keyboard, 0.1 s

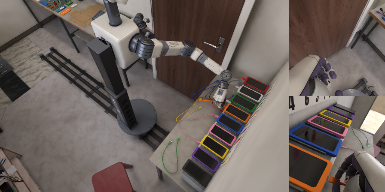R 439 1184 645, 25 94 -24, -65 -2 -76, 2, tips 17 34 106, 18 57 108, 7 45 64, -10 42 58, -22 41 52. L -59 1079 1236, -6 74 -67, -76 -46 -45, 14, tips 17 -26 106, 17 -67 108, 7 -43 74, -10 -40 66, -21 -39 60. Base. Camera 2104, -9 84 54, 99 10 0

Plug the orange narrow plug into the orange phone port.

R> d1 s1 e1 x2 thumb 0 2 -2 index 1 -1 -2 middle 0 -1 -1 ring 0 0 -1
